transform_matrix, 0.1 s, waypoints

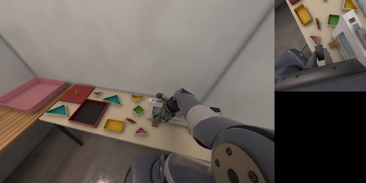R 323 5 239, 17 32 -93, 89 -46 1, 25. Head -3 43. Camera 22 149 742, 73 -4 -68, -5 -100 0
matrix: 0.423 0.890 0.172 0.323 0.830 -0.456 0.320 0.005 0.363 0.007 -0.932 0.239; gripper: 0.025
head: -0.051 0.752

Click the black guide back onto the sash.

matrix: 0.360 0.921 0.147 0.365 0.856 -0.389 0.340 0.011 0.371 0.003 -0.929 0.301; gripper: 0.000
head: -0.055 0.753
